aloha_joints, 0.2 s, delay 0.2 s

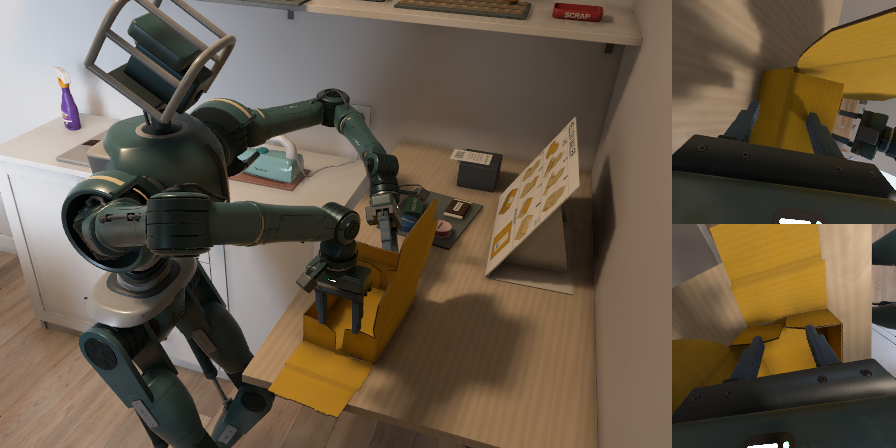R joints 122 31 -124 105 -69 68 -18, 446 -132 993, 5 0 -100, -99 16 -5, 58. L joints 93 58 -100 112 -73 34 -134, 486 110 1001, 31 -71 -63, -9 -69 72, 66. Torso joints 390. Base. Camera 692 -993 1726, -25 83 -51, 95 30 3
[1.624, 1.016, -1.746, 1.947, -1.282, 0.594, -2.339, 0.60, 2.124, 0.536, -2.163, 1.838, -1.207, 1.179, -0.317, 0.53, 0.390, 0.000, 0.000, 0.000]

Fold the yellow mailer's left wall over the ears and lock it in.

[1.727, 0.908, -1.886, 2.062, -1.878, 0.562, -1.746, 0.41, 2.085, 0.529, -2.185, 1.826, -1.222, 1.158, -0.320, 0.54, 0.392, 0.000, 0.000, 0.000]
